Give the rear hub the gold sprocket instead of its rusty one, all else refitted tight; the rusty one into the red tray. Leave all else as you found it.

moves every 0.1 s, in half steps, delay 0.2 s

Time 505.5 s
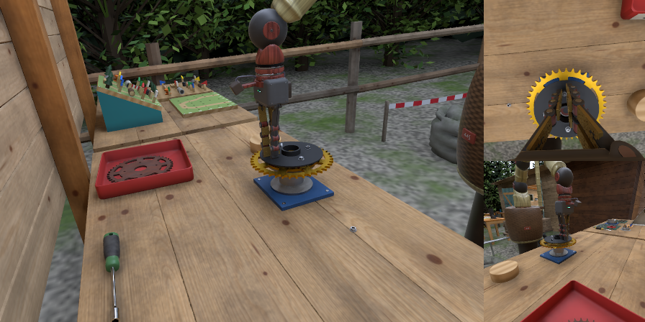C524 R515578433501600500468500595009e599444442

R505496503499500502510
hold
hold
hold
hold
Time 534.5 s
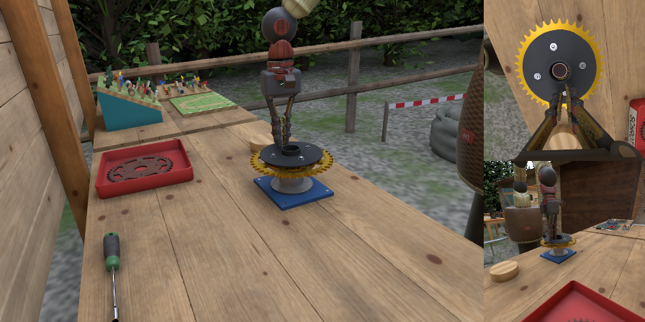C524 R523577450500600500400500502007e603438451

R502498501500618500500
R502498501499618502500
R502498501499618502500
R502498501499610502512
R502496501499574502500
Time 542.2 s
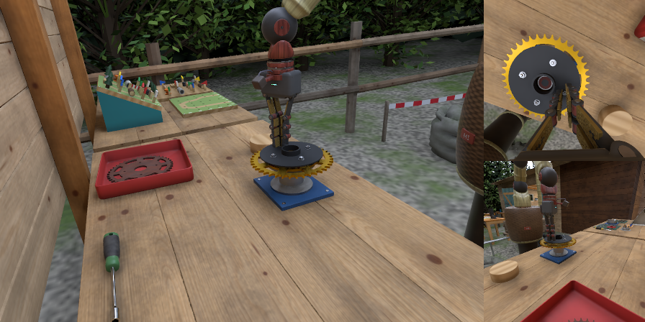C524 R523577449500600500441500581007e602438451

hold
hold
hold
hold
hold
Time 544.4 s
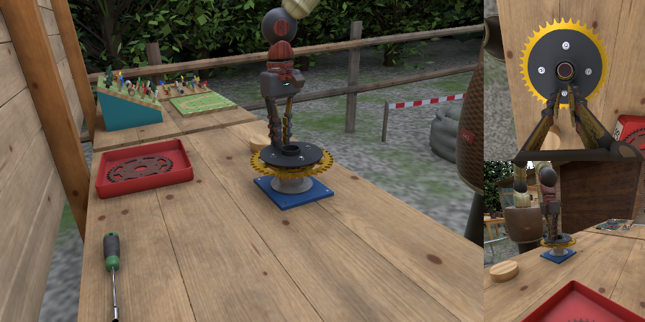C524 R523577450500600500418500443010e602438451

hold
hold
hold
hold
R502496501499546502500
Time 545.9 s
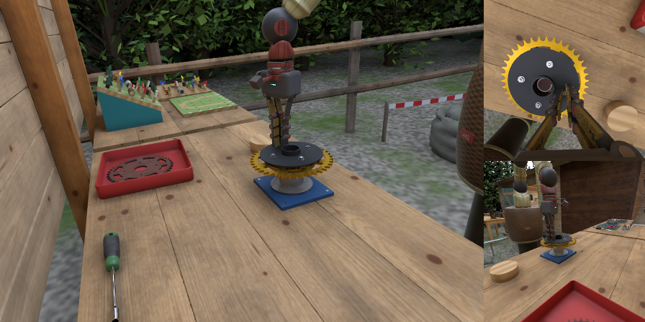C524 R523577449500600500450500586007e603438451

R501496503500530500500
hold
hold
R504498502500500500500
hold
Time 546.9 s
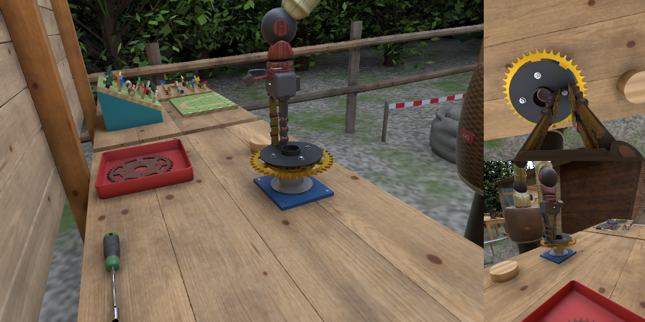C524 R523577450500600500469500595019e603438451

R503496504500382500500
R504496502500382500500
R504496502500382500500
R502496501500382500500
R502496501500382500488
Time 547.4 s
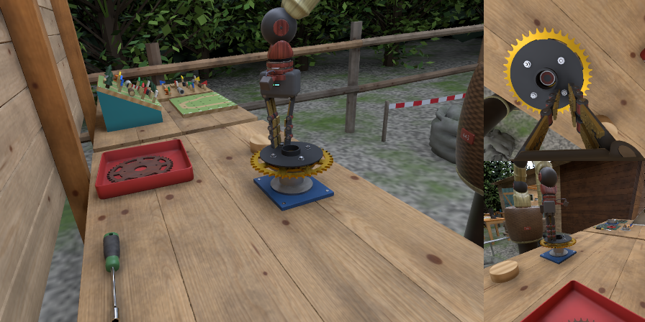C524 R523577450500600500403500526019e603438451

R502496501500382500500
R504498502502390501481
R503498504502428501500
R504496502500470500500
hold
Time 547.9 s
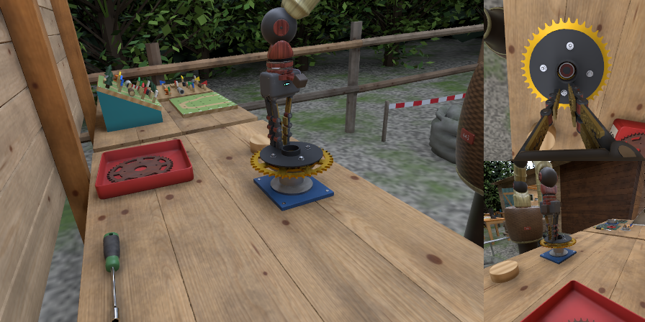C524 R523578450500600500420500440016e603438451

hold
hold
hold
hold
R502496501499546502500
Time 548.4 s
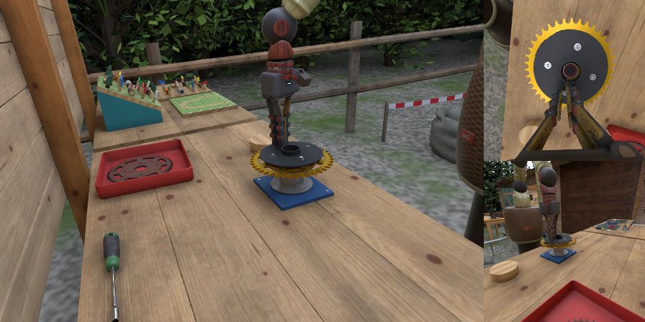C524 R523577450500600500422500438007e603438451

R502496501499590502500
R503496499499616502500
R503496499497618501500
R503498499497620501500
R502498501497620501500
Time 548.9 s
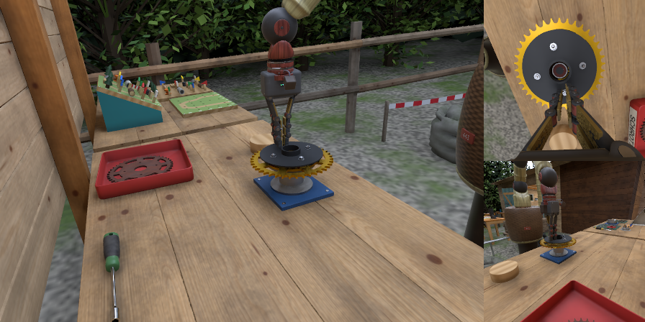C524 R523577450500600500400500502007e603438451

R502496501499618502500
R502496501499616502500
R502496501500618500500
R502496501498610499512
R502496501499572502500
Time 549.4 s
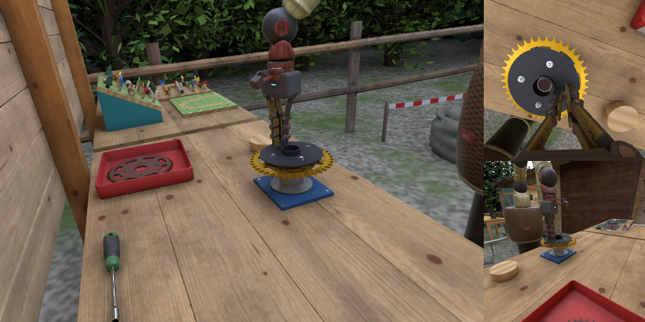C524 R523577449500600500450500586007e603438451

R501496503499530502500
hold
hold
R504498502500500500500
hold
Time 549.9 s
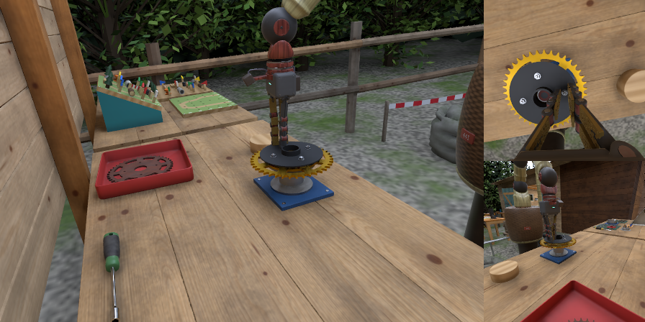C524 R522577450500600500480500598019e603438451

hold
R504496502500492500500
R503496504500454500500
R501496503500414500500
R501496503500388500500
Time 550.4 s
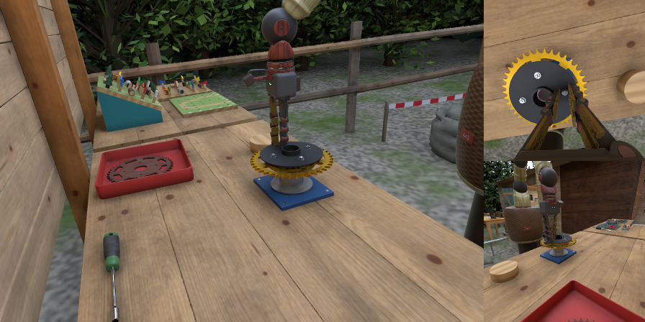C524 R523578450500600500469500595019e603438451

R504496502500382500500
R504496502500382500500
R504496502502382501500
R504496502502382501500
R504496502500382500488
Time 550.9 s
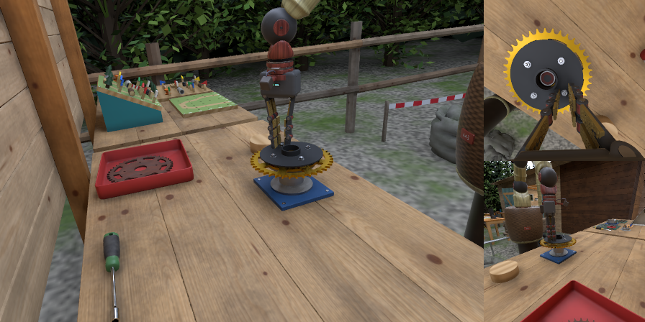C524 R522577450500600500404500526019e603438451

R501496503501382498500
R501498503501390498481
R502498501500428500500
R504496502500470500500
hold
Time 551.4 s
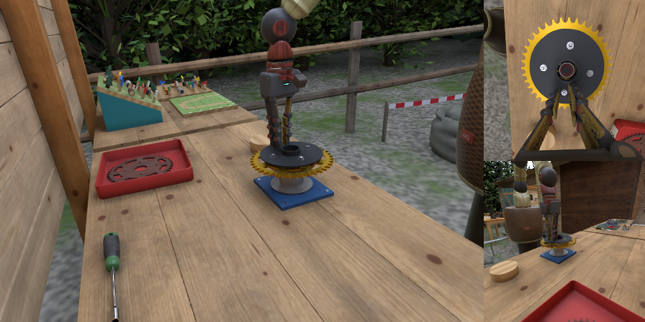C524 R522578450500600500420500440016e602438451

hold
hold
R500498500499500502500
hold
hold
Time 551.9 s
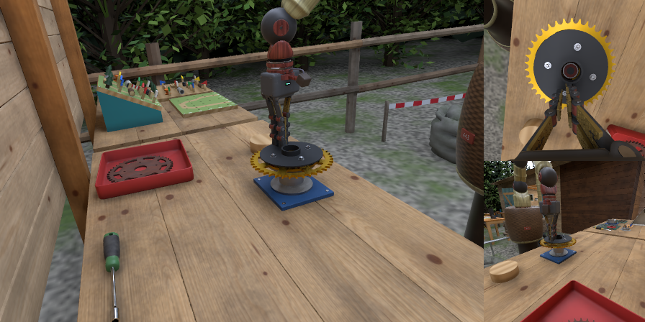C524 R523577450500600500422500438007e602438451

R502498501499546502500
R502498501499590502500
R502498501499616502500
R502498501497620501500
R502498501497620501500
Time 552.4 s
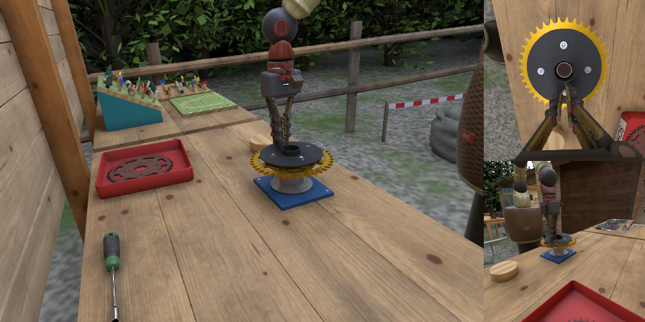C524 R523577450500600500402500481007e603438451

R502498501499620502500
R502498501500620500500
R502498501499618502500
R502498501499618502500
R502498501499610502512
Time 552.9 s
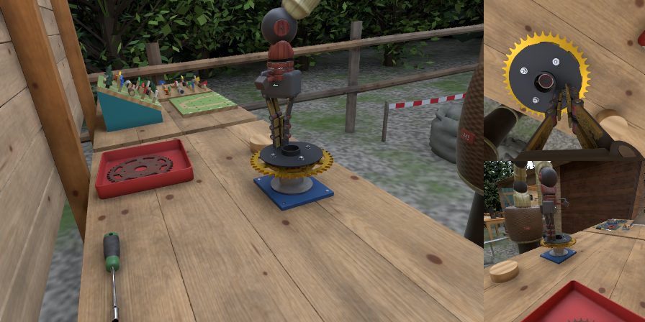C524 R523578450500600500433500574007e602438451

R502496501500572500500
R501496503500530500500
hold
hold
hold
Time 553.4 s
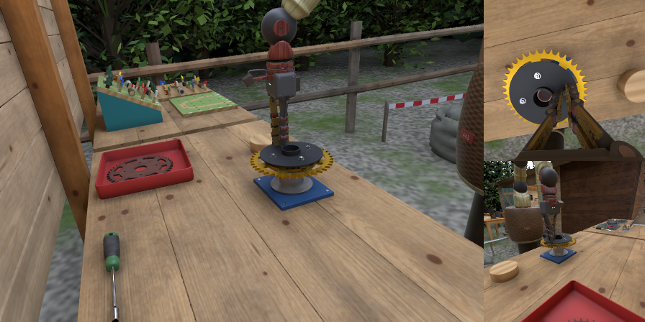C524 R523578449500600500480500598007e602438451

hold
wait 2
R504496502
R504496502500494500500
R504496502500456500500
R503496504500414500500
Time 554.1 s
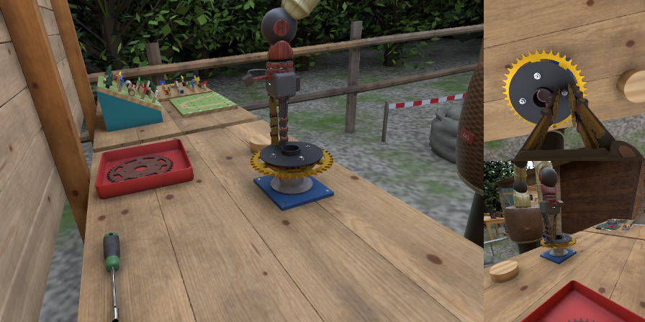C524 R523578450500600500479500598019e603438451

R503498504500388500500
R501498503500382500500
R502496501500382500500
R504496502500382500500
R504496502500382500500
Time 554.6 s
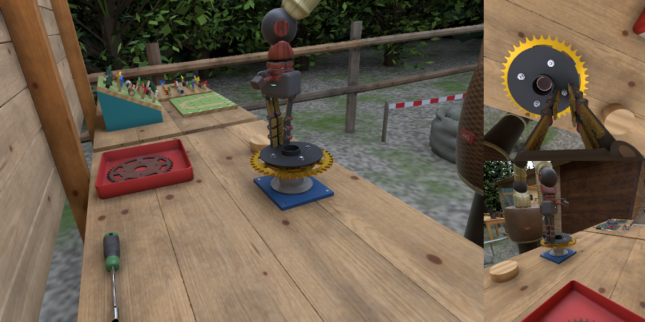C524 R522578450500600500416500554019e602438451

R504496502500382500488
R501496503500382500500
R501496503502390501481
R502498501502428501500
R504496502500470500500
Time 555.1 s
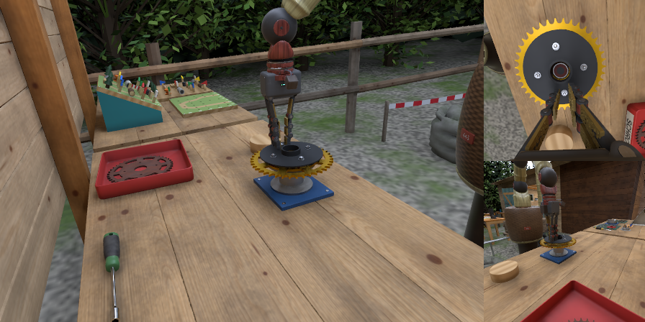C524 R523578450500600499406500466019e602438451

R504496502
R502496501500500500500
hold
hold
hold
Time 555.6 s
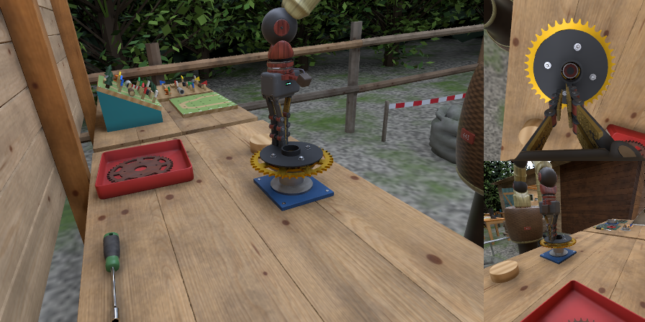C524 R523578450500600500422500438007e602438451

R502498501499546502500
R504498502497590501500
R504498502497616501500
R502498501497618501500
R502498501500620500500
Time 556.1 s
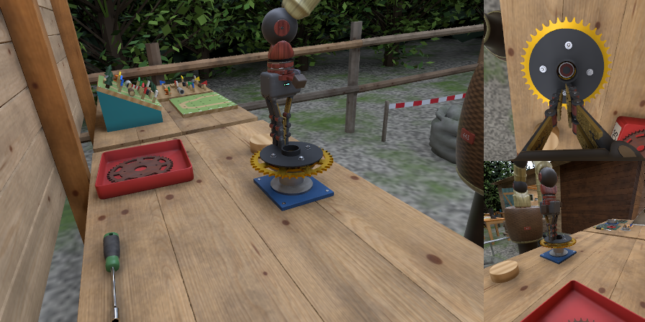C524 R523578450500600500404500472007e602438451

R502498501500620500500
R502498501499618502500
R502498501499618502500
R502498501499618502500
R502498501500610500512
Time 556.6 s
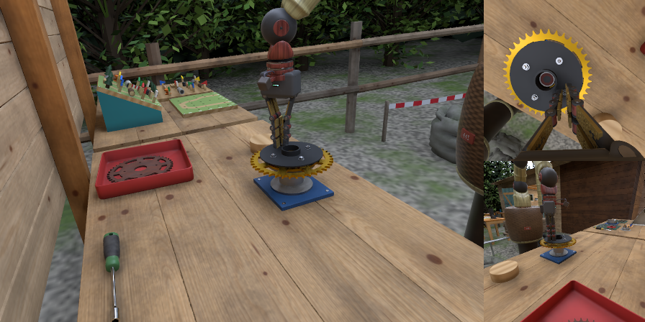C524 R523578450500600500426500567007e602438451

R502496501500572500500
hold
R503496504499506502500
hold
hold
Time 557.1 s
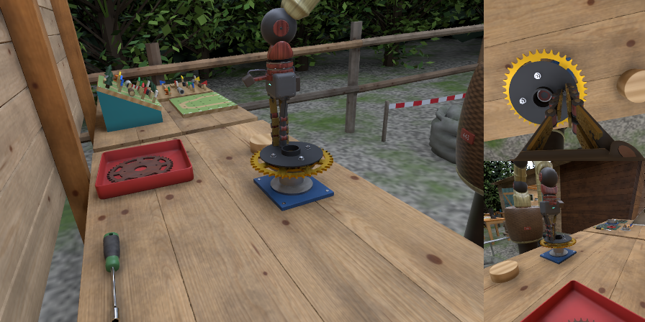C524 R523578449500600500479500598007e602438451

hold
hold
hold
hold
R502496501500494500500
R502496501500464500500
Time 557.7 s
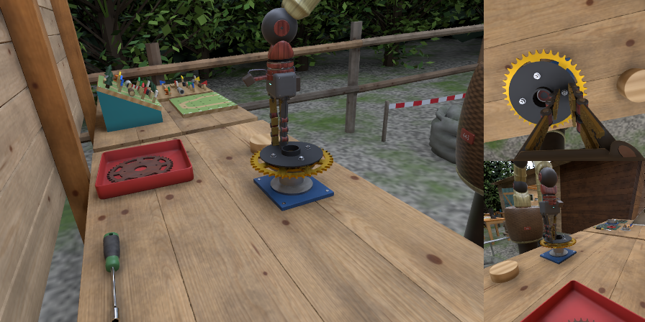C524 R523578450500600500480500598019e603438451

R503496504500430500500
R503498504500408500500
R503498504500404500488
R502496501500404500500
R504498502500412500481
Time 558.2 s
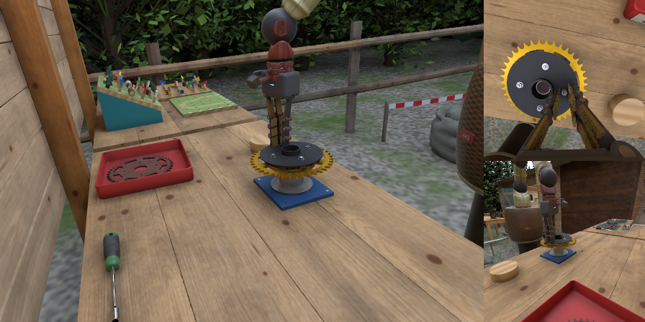C524 R522578450500600500431500572019e602438451

R504498502500442500500
hold
R503496504500496500500
hold
hold
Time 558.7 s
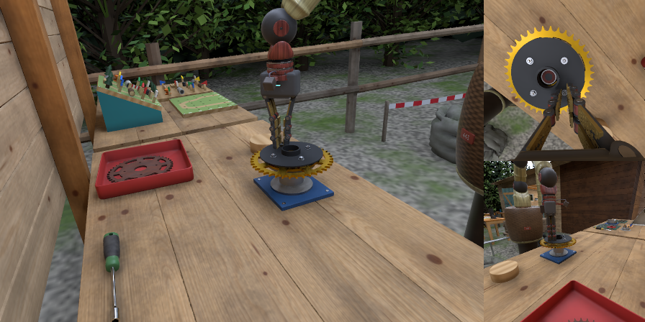C524 R523578450500600499407500537008e602438451

hold
hold
R502520501
R504538502502506501500
R504544502502536501500
R502544501500572500500
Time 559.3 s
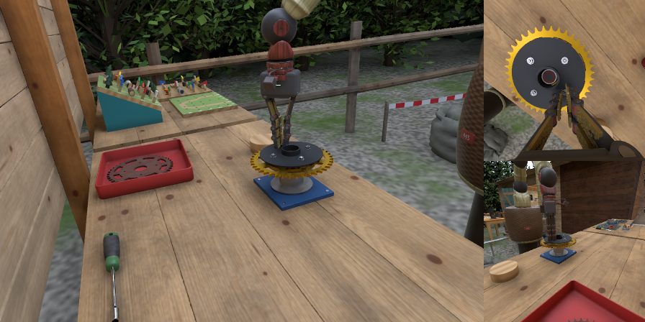C524 R523578450500600499407500537007e602439451

R502544501498594499500
R502544501498598499500
R502544501498598499500
R504540502500594500500
R505520503500564500500
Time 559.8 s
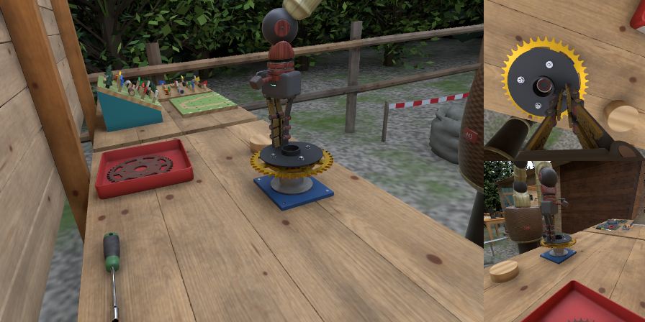C524 R523578449500600500447500585008e601441451

R506502501
R506498501
hold
hold
R506496501499502502510
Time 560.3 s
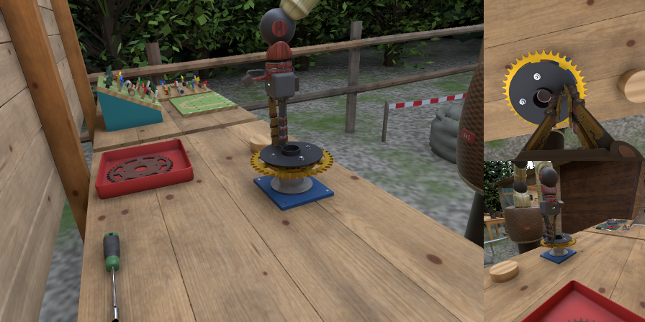C524 R522578450501600500480500598009e602439451

hold
hold
hold
hold
hold
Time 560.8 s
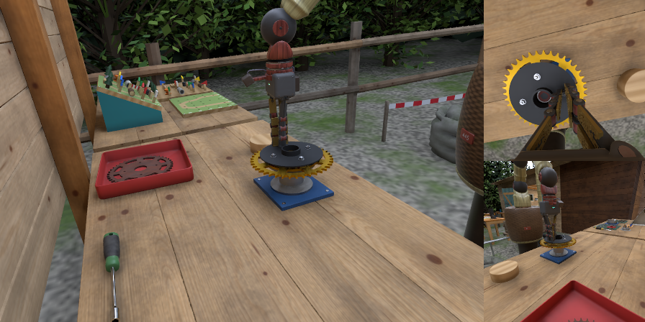C524 R522578450500600500480500598009e602438451

R505498504
hold
R502488501
R502470501
R506448501500490500500
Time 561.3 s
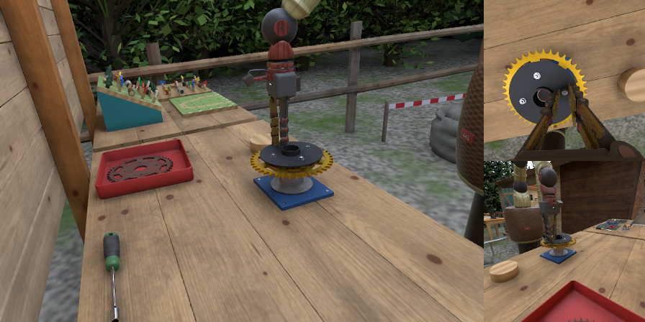C524 R523578450500600500481500598020e603438451

R514432502500472500500
R526430501500446500540
R537434502500422500500
R545442504500406500500
R545446504501400498500
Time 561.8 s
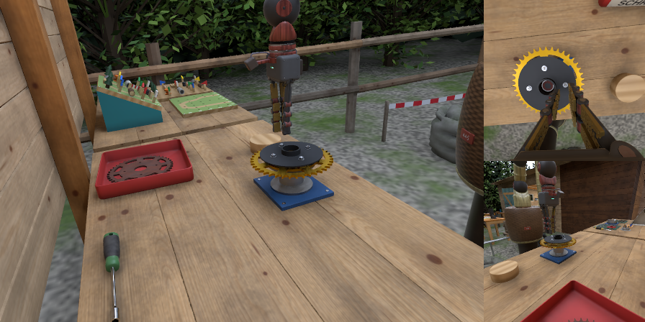C524 R525566449500600500463500593020e608430451

R541452502501406498500
R537458502501418498500
R530466503500436500500
R522472504501450498500
R514482502501468498500
